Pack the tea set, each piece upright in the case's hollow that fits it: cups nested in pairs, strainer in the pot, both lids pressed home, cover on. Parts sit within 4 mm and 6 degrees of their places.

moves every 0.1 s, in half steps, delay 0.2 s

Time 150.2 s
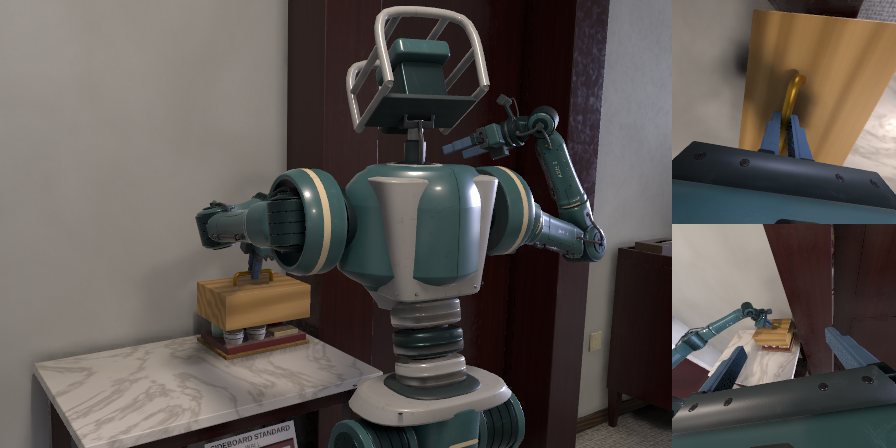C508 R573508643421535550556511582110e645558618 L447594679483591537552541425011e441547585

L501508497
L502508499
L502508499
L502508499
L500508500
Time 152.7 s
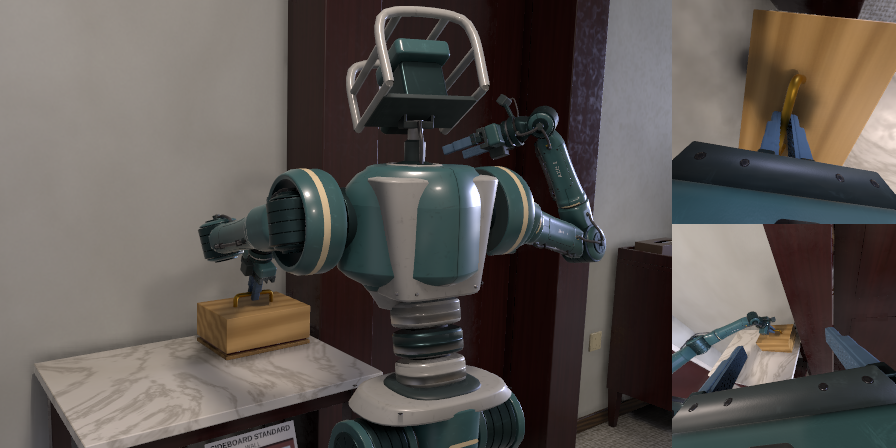C508 R573508643421535550556511582110e645558618 L447609679482591537553541426011e442554585

L500504500
L501506497
L501508497
L501512497
L501514497
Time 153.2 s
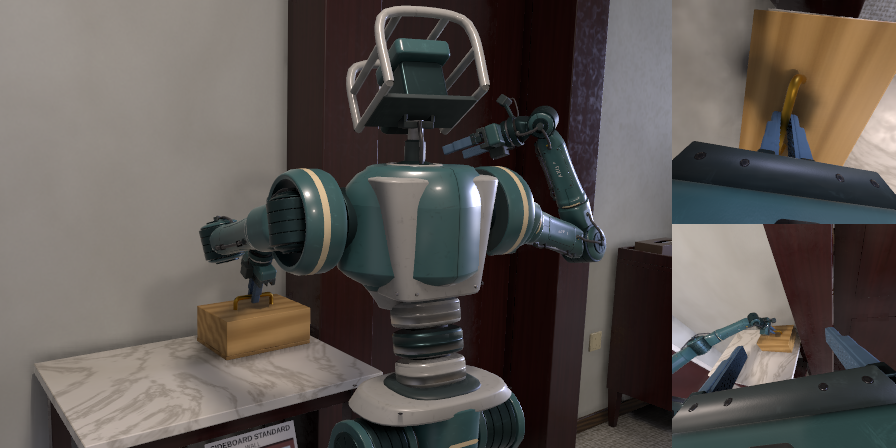C508 R573508643421535550556511582110e645558618 L447610679482591538554541426011e443554585

L500498500
hold
hold
L501498497
hold
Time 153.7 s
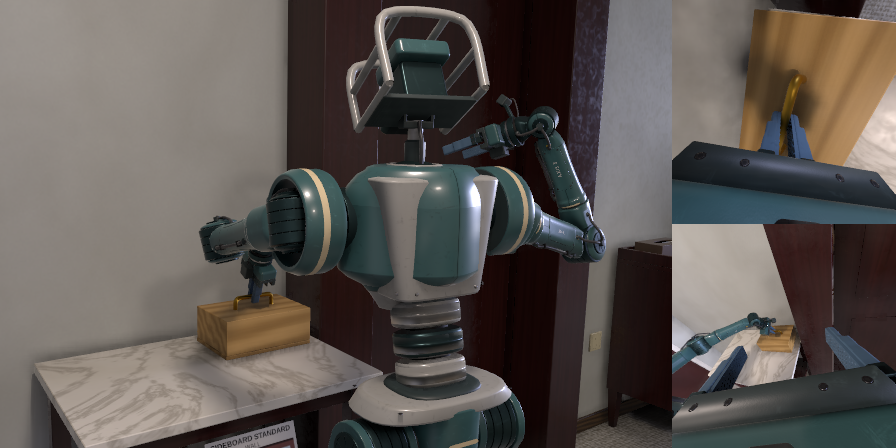C508 R573508643421535550556511582110e645558618 L447610679482591538553542426011e442554585

hold
L500500500500500500529
hold
hold
hold
hold
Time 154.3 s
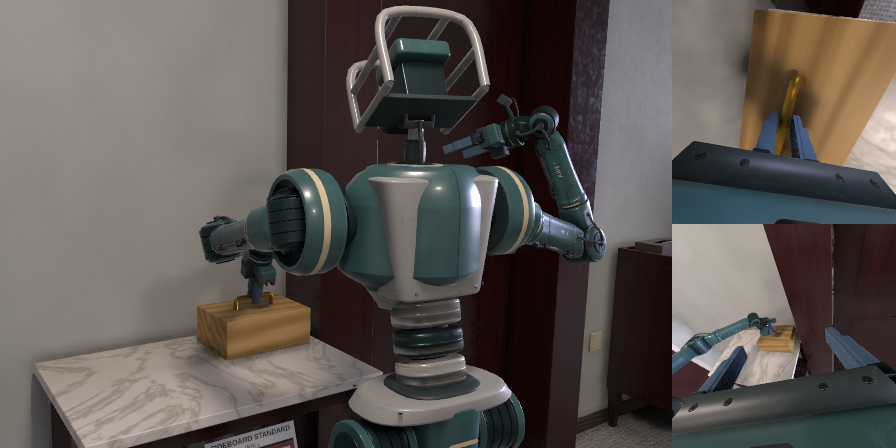C508 R573508643421535550556511582110e645558618 L447610679482591538553541426023e443554585

hold
L502490493
L507470485
L513450472500500500540
L521436457500500500540
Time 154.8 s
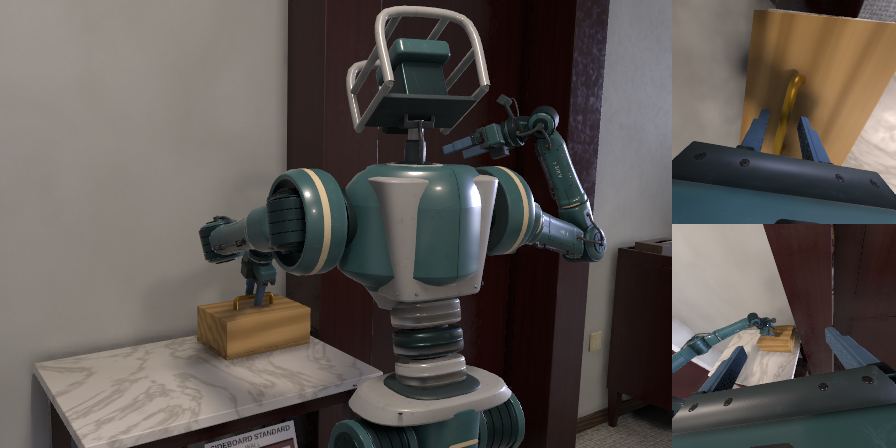C508 R573508643420535550556511582110e645558618 L447609678482591538553541426040e442554584

L528434439500500500540
L534438429498500501540
L537448424497500499540
L537456424499500498540
L533466431499500498532
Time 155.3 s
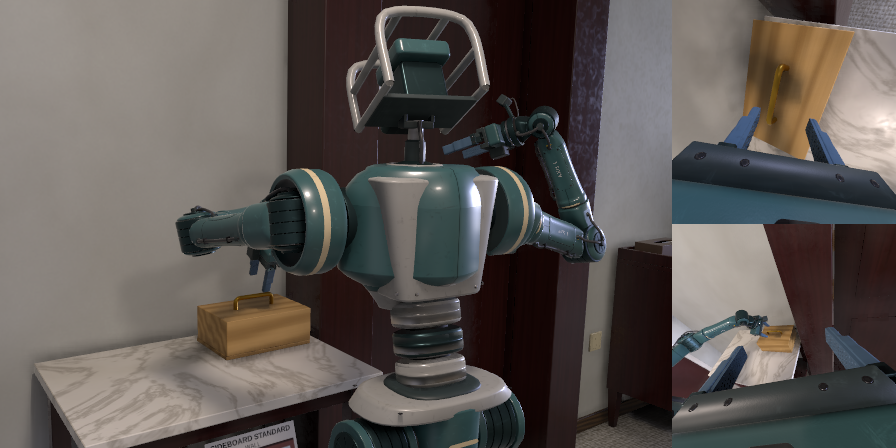C508 R573508643420535550556511582110e645558618 L453594665481591538553542426069e431549577

L525476449
L515486469
L506494487498500501500
hold
hold
